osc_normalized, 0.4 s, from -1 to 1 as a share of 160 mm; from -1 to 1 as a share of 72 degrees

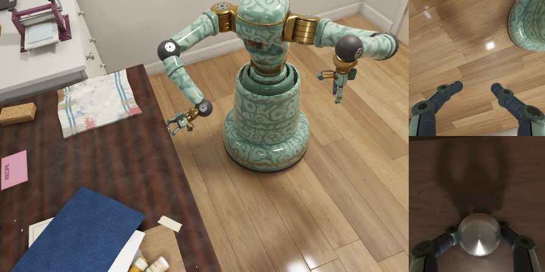R 564 -220 609, 67 -67 -32, 70 71 -1, 12, tips 0 -13 94, 0 10 94. L 400 331 814, 0 0 -100, -94 -34 0, 27, tips 0 19 97, 0 -19 97. Camera 1202 359 1528, -55 -35 -76, -43 90 -10

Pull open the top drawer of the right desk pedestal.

[-0.317, 0.314, 0.004, 0.060, 0.063, 0.010, 1.00, 0.000, 0.000, 0.000, 0.000, 0.008, 0.011, -0.002, 0.005, -0.001, 0.000, 0.000, 0.000, 0.33, 0.000, 0.000, 0.000, 0.000, 0.000, 0.000]
